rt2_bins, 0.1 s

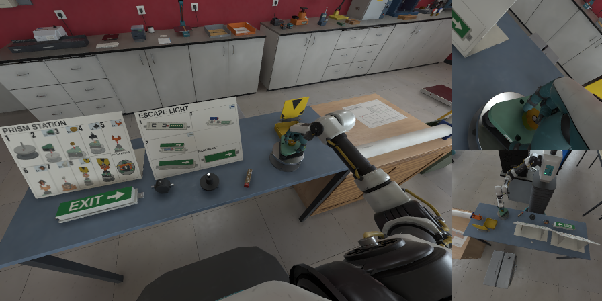R 472 -456 126, 0 0 -100, 97 25 0, 30, tips 15 16 124, 17 78 126, 6 43 74, -10 40 66, -22 39 60. Base. Camera 66 -27 674, 64 -20 -75, -30 -96 0

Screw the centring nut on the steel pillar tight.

0 134 128 129 128 128 128 171 128 128 128 128 128 128 128 128 128 128 128 128 128 128 128 128 128 128
